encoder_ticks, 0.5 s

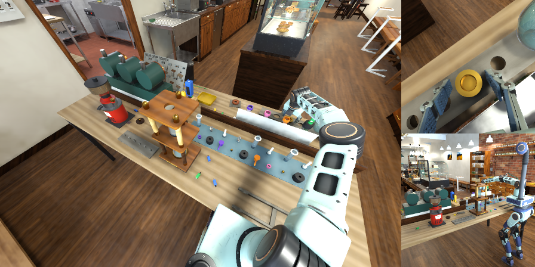R joints 16 82 57 43 -85 54 -125, 844 -33 72, 47 -19 -86, -38 -92 0, 76. Torso joints 384. Base. Head 30 52. Camera -14 172 713, 54 31 -79, 49 -87 0
2231,2980,2698,2543,1081,2665,621,76,384,0,0,2048,2385,2637

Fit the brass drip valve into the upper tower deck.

2230,2983,2697,2538,1081,2663,619,46,384,0,0,2048,2384,2637
